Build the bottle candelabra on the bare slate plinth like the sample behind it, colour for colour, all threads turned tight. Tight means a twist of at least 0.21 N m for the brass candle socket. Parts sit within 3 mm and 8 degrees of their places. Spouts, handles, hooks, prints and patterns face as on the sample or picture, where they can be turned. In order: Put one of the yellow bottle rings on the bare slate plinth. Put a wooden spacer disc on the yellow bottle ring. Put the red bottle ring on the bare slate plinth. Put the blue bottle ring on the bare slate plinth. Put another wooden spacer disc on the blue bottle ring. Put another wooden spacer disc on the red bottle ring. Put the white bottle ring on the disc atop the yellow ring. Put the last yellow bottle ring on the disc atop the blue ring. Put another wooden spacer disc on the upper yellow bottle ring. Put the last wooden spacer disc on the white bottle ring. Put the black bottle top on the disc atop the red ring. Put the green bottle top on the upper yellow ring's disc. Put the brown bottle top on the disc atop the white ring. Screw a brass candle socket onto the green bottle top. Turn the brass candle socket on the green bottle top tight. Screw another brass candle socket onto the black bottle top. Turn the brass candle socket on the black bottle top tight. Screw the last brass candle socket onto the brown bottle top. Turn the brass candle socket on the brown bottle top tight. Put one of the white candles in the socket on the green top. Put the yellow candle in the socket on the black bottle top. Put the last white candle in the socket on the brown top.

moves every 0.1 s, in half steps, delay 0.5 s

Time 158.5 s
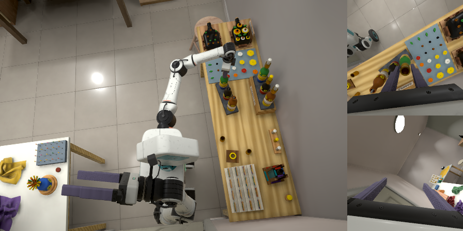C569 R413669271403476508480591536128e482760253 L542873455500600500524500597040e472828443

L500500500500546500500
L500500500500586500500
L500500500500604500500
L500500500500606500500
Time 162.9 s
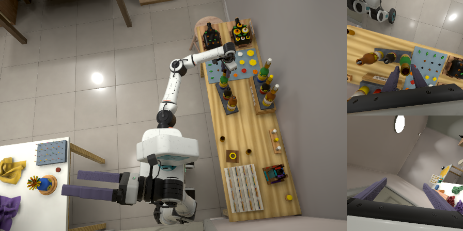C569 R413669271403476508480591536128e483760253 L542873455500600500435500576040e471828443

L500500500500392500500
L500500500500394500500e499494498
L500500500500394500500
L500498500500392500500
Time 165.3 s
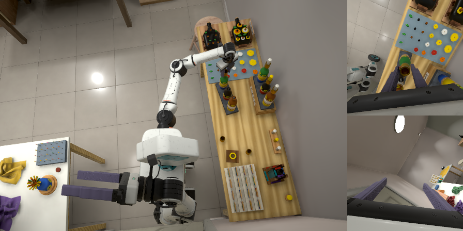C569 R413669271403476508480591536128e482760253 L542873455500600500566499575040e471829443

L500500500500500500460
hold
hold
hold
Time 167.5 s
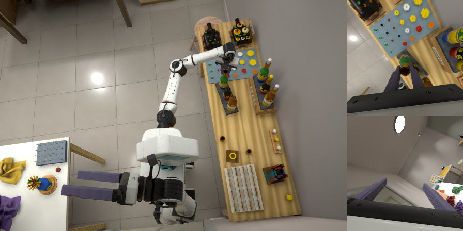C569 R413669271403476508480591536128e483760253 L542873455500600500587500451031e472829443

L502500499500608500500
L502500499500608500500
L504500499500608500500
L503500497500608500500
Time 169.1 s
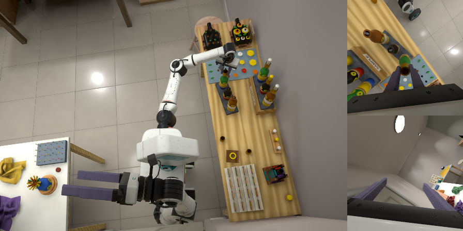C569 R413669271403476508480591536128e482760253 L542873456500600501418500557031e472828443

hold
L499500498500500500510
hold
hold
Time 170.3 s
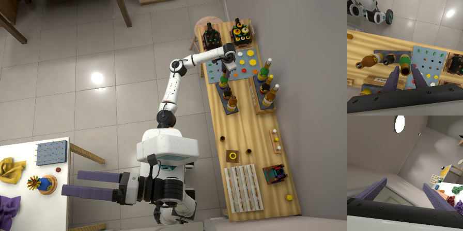C569 R413669271403476508480591536128e482760253 L542873455500600501443500582041e471828443

L500498500499392498500
L500500500499392498500
L500500500500394500500
L500500500500394500500
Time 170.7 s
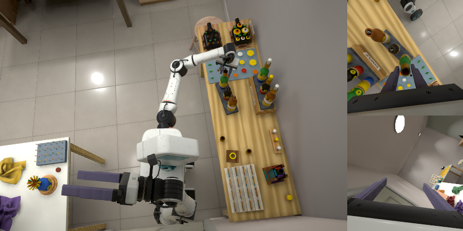C569 R413669271403476508480591536128e482760253 L542873455500600501403499526041e472829443

L500500500500392500500
L500500500500392500500
L500502500500392500500
L500502500500394500500
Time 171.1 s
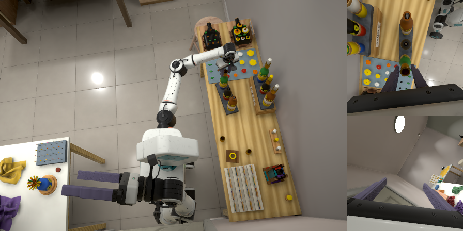C569 R413669271403476508480591536128e482760253 L542873455500600500420500439041e472828443

L500500500499394498500e496492499
L500498500500392500500
L500498500500392500500
L500502500500392500500
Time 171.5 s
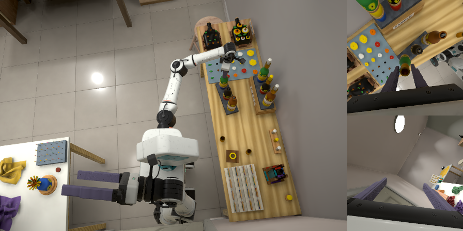C569 R413669271403476508480591536128e482760253 L542873455499600500479500402041e472829443

L501502502500392500500
L500500500500394500500
L500500500500394500500
L500500500500392500500
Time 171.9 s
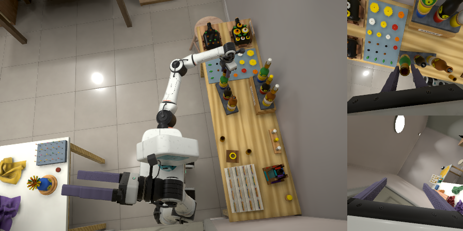C569 R413669271403476508480591536128e482760253 L542873455500600499564500423041e472828443

L500500500500392500500
L500500500500392500500
L500500500500394500500
L500500500500394500500
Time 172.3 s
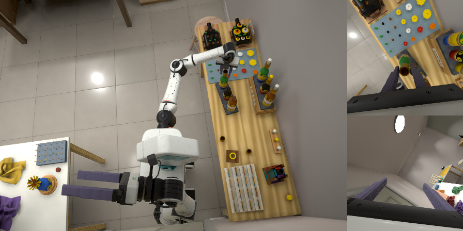C569 R413669271403476508480591536128e482760253 L542874455500600499600500493041e471828443

L500500500500392500500
L500500500498416501500
L500500500498460501500
hold
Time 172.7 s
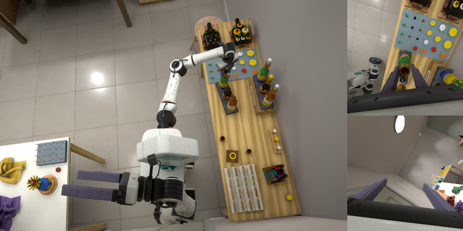C569 R413669271403476508480591536128e482760253 L542874455501600500580499560041e471829443

hold
L500500500500500500460
hold
hold
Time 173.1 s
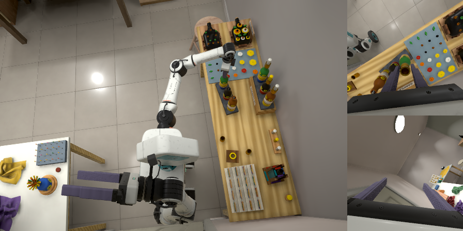C569 R413669271403476508480591536128e482760253 L542874455501600500524500597041e471829443

hold
hold
hold
L500500500500526500500e499492498
L500500500500568500500
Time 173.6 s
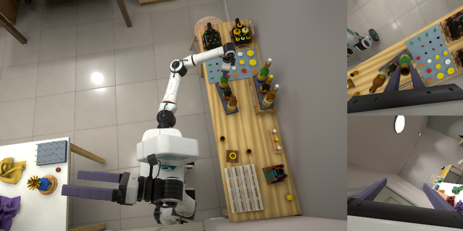C569 R413669271403476508480591536128e482760253 L542874455501600500524500597031e471829443

L500500500500596500500
L500500500502606499500
L500500500502608499500
L500500500500608500500
L500500500500608500500
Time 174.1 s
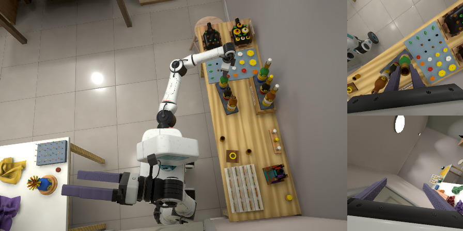C569 R413669271403476508480591536128e482760253 L542874455500600500546500589031e471828443

L500500500500606500500
L500500500500606500500
L502500499500608500500
L502500499500608500500
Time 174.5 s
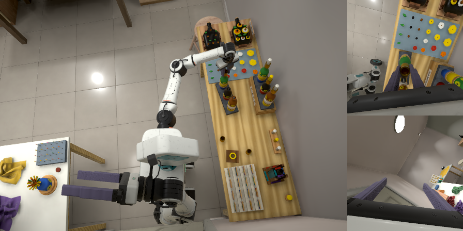C569 R413669271403476508480591536128e482760253 L542874455500600500596500529031e471828443

L502500499500608500500e499494498
L502500499499608498500
L502500499499608498500
L502500499500608500500
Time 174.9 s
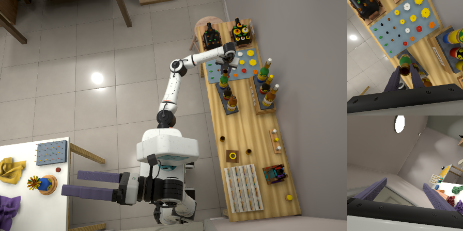C569 R413669271403476508480591536128e482760253 L542874455500600500592500460031e472829443

L502500499500608500500
L502500499500608500500
L504500499499608498500
L504500499499608498500
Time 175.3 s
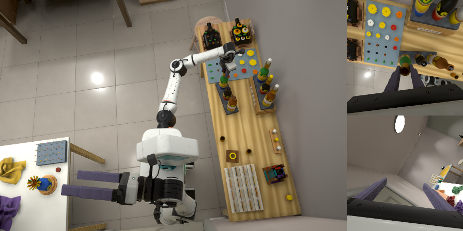C569 R413669271403476508480591536128e483760253 L542874455500600500524500403031e471828443

L501500497500608500500
L501500497500608500500
L501500497498608501500
L501500497498608501500e501492497
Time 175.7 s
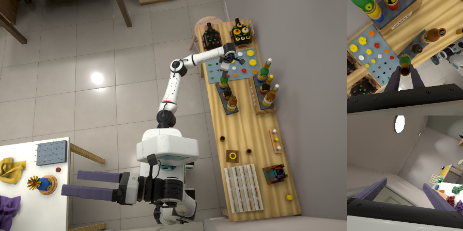C569 R413669271403476508480591536128e483760253 L542874456499600500455500410031e472828443

L501500497500608500500
L501500497500606500500
L501500497500606500500
L501500497500608500500
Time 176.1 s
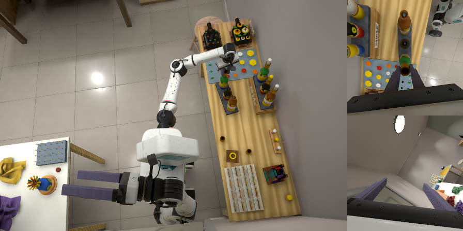C569 R413669271403476508480591536128e483760253 L542874456500600501404500470031e472829443

L501500497500608500500
L499500498500584500500
L499500498500542500500
hold
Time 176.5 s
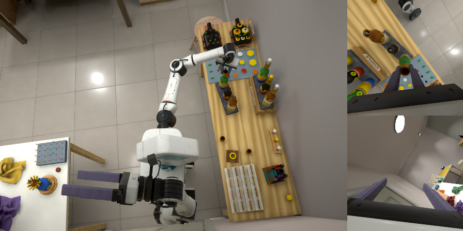C569 R413669271403476508480591536128e483760253 L542874456500600501412500548031e471828443

hold
L499498498501500502510
L499498498501500502509
L499498498500498500500
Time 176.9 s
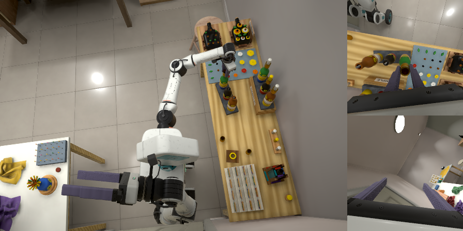C569 R413669271403476508480591536128e483760253 L542874456501600500463500593031e471828443

hold
hold
L500500500
L501502502500492500500
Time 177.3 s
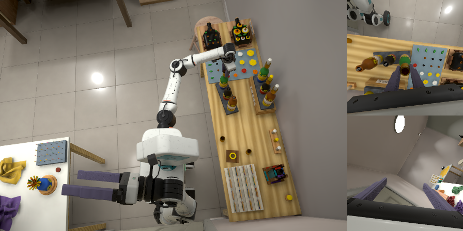C569 R413669271403476508480591536128e483760253 L542874456500600501464499593031e471828443

L500502500500456500500
L500500500500416500500
L500500500500396500500
L500500500500392500500
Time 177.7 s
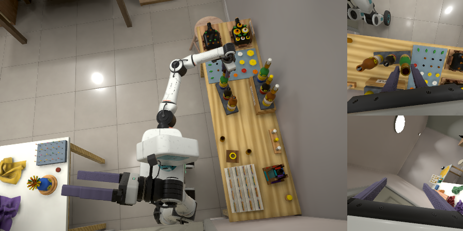C569 R413669271403476508480591536128e483759253 L542873455500600501463500593040e471828443

L500500500500392500500
L500500500500394500500e501494497
L500500500500394500500
L500498500499392498500
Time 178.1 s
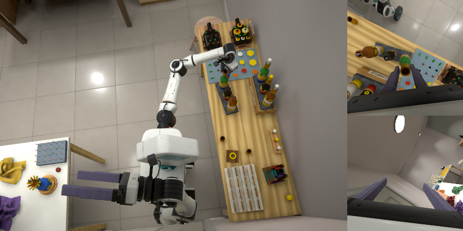C569 R413669271403476508480591536128e483760253 L542874455500600501421500561040e471829443

L498500501499392498500
L498500501500392500500
L500500500500392500500
L502500499500394500500
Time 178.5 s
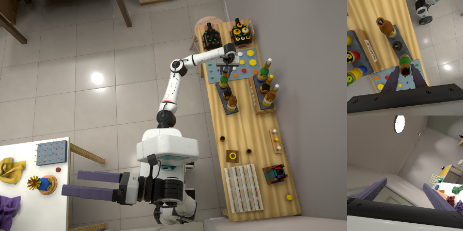C569 R413669271403476508480591536128e482760253 L542874455499600501401499486040e472828443

L500500500500394500500
L500500500500392500500
L500500500500392500500
L500500500500392500500e497494499
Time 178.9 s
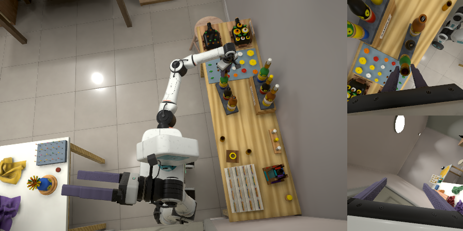C569 R413669271403476508480591536128e482760253 L542874455499600500442500418040e472828443

L500500500499392498500
L500500500499394498500
L500502500500394500500
L500500500500392500500
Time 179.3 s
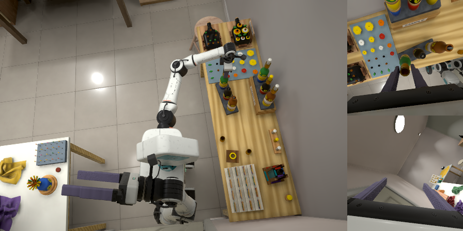C569 R413669271403476508480591536128e482760253 L542874455499600500519500402040e472829443

L500500500500392500500
L500500500500392500500
L500500500500394500500
L500500500500394500500
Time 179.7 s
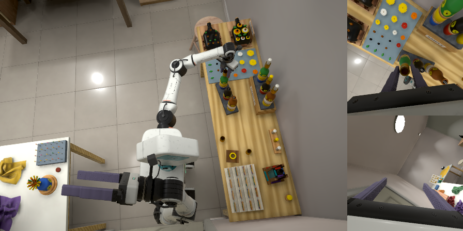C569 R413669271403476508480591536128e483759253 L542874455500600499584499446040e471828443

L500500500498392501500
L500500500498392501500
L500500500501394502500e501494497
Re494500502 L500500500501400502500
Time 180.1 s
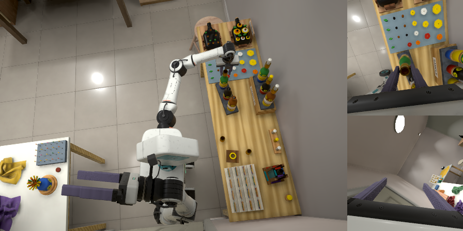C569 R413669271403476508480591536128e483759253 L542874455501600500599499514040e471829443

L502498499500438500500
L500500500500478500500
hold
L500500500500500500460
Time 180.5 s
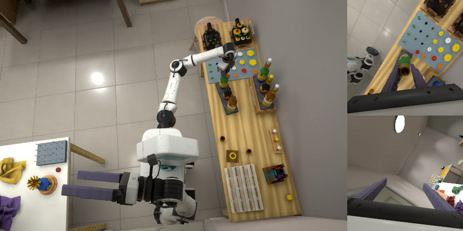C569 R413669271403476508480591536128e483759253 L542874455500600500550500587040e471829443

hold
hold
hold
L500500500500508500500
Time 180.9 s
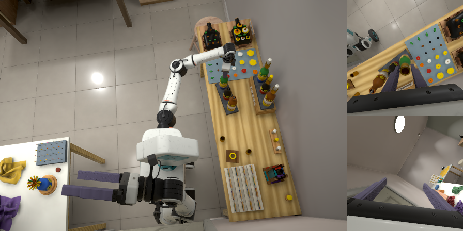C569 R413669271403476508480591536128e482760253 L542874455500600500524499597040e472829443

L500500500500546500500
L500500500500584500500
L500502500500602500500
L500502500500608500500
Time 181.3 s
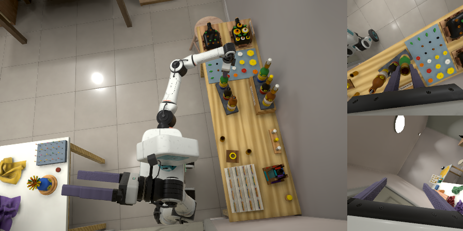C569 R413669271403476508480591536128e482760253 L542874455500600501524499597031e472829443

L500502500500608500500e497496499
L500502500500608500500
L500502500500608500500
L500502500500608500500
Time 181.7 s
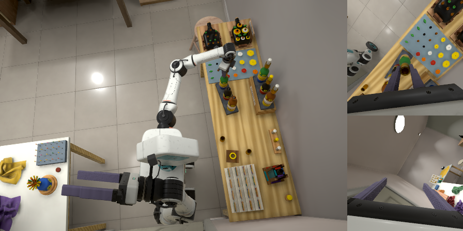C569 R413669271403476508480591536128e482760253 L542874455500600500570499572031e471829443

L501502502500606500500
L503502501500606500500
L503502501500608500500
L502502499500608500500
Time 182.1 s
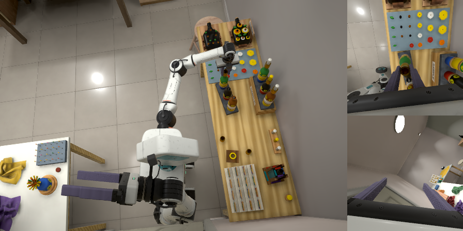C569 R413669271403476508480591536128e482760253 L542874455500600500600500499031e471828443

L502502499500608500500
L502502499500608500500e499496498
L502502499500608500500
L504502499500608500500
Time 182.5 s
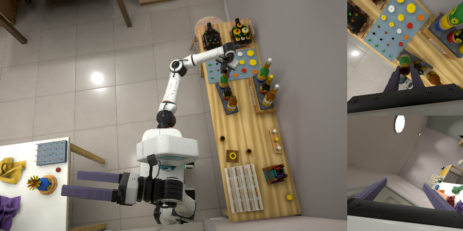C569 R413669270403476508480591536128e482760253 L542874455500600499576500435031e471829443

L504502499500608500500
L504502499499608498500
L503502497499608498500
L503502497500608500500
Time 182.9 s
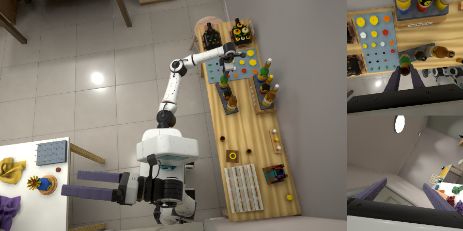C569 R413669271403476508480591536128e482760253 L542874455499600500495500400031e472828443

L503502497500608500500
L501502497498608501500e499494498
L501502497498608501500
L501502497498608501500
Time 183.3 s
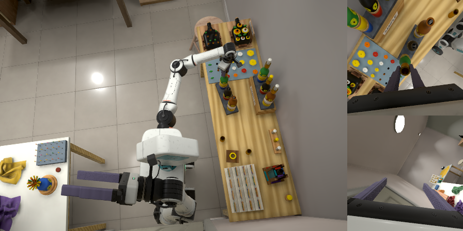C569 R413669271403476508480591536128e482760253 L542874456499600500431500428031e472829443

L501502497500608500500
L502502499500610500500
L502502499500610500500
L501502497500602500500
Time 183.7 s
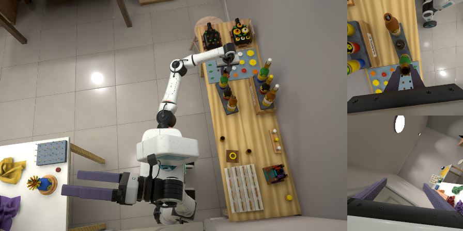C569 R413669271403476508480591536128e482760253 L542874456500600501400500510031e472828443

L502500499500564500500
L502500499500524500500
hold
hold
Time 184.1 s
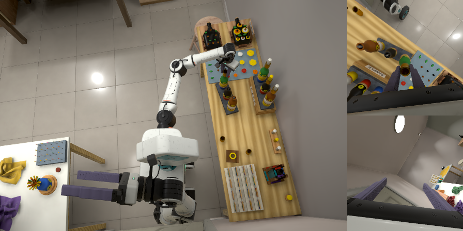C569 R413669271403476508480591536128e482760253 L542874455500600500438500579032e471829443

L501500497500502500512
hold
hold
hold
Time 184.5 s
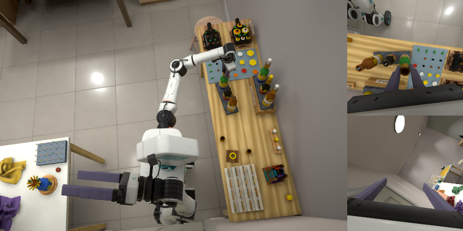C569 R413669271403476508480591536128e482760253 L542874455500600500462500593031e471829443

L499500503500494500500
L499500503500456500500
L498500501500416500500
L500500500500398500500
L500500500500396500500e499496498
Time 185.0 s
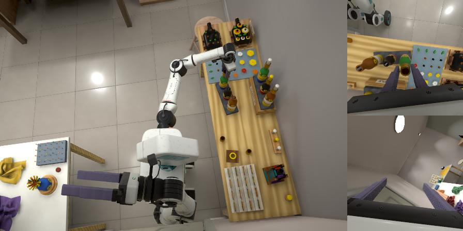C569 R413669271403476508480591536128e482760253 L542874455500600500463500593043e471829443

L500500500500396500500
L500500500500396500500
L500502500500394500500
L500500500500394500500
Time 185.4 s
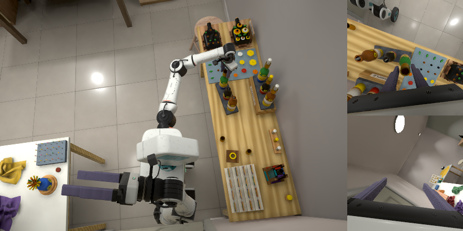C569 R413669271403476508480591536128e482760253 L542874455500600500428500570043e471829443

L500500500500396500500
L500500500500396500500
L500500500500396500500
L500496500500402500500e499494498
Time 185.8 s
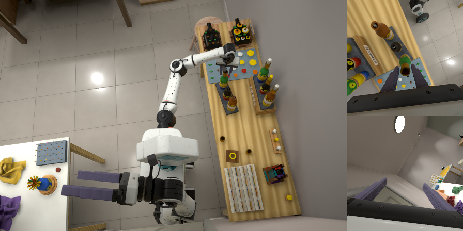C569 R413669271403476508480591536128e482760253 L542874455500600501400500499043e472829443

L500478500500438500500
L499458498499476498500
L499450496500492500500
L500448494500494500500
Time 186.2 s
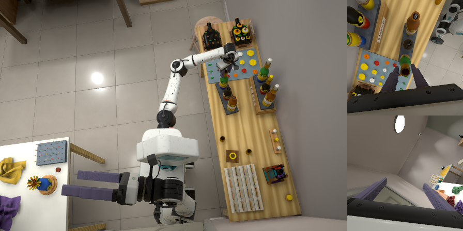C569 R413669271403476508480591536128e482760253 L542874455499600500431500428043e472829443

L501446491500494500500e513476494
L499452484500492500500e503468495
L497462465500490500500e497470497
L495488445500488500500e490484501
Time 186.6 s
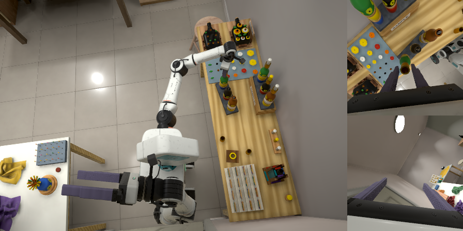C569 R413669271403476508480591536128e482760253 L542868455500600500463500407043e474827443

L495520426500484500500
L496542415500480500500
L495554411498476501500
L494558409498476501497
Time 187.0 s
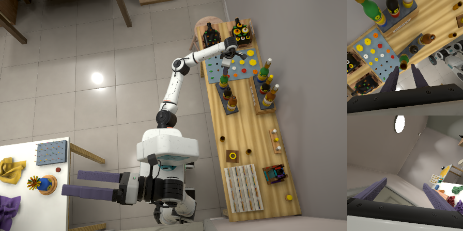C569 R413669271403476508480591536128e482760253 L542857452500600500469500405043e475821442

L494560409498476501500
L494560409498474501500
L496560409498472501500
L496558411497472499500
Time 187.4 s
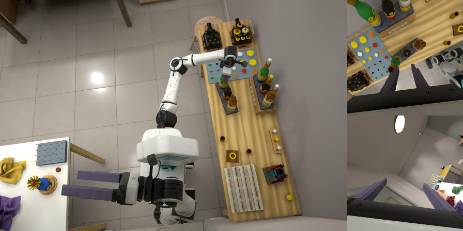C569 R413669271403476508480591536128e482760253 L541861438500600501479501402043e472822443

L495558411497474499500e521494493
L495558411498474501500
L496558411498474501500
L495560411498474501500
